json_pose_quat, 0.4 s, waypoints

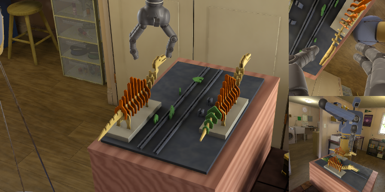R 667 -164 207, -9 0 -100, -97 22 8, 94, tips 0 -59 177, 15 57 179, -15 57 179. Base. Camera 284 -1552 927, 20 82 -53, 96 -27 -5
{"arm": {"position": [0.667, -0.164, 0.207], "rotation": [0.034, 0.624, -0.781, -0.027], "gripper": 0.094, "thumb": [0.000, -0.059, 0.177], "index": [0.015, 0.057, 0.179], "middle": [-0.015, 0.057, 0.179]}, "base": [0.000, 0.000, 0.000]}

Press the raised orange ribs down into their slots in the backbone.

{"arm": {"position": [0.643, -0.184, 0.207], "rotation": [0.050, 0.786, -0.616, -0.029], "gripper": 0.151, "thumb": [0.000, -0.086, 0.177], "index": [0.015, 0.087, 0.178], "middle": [-0.015, 0.087, 0.178]}}
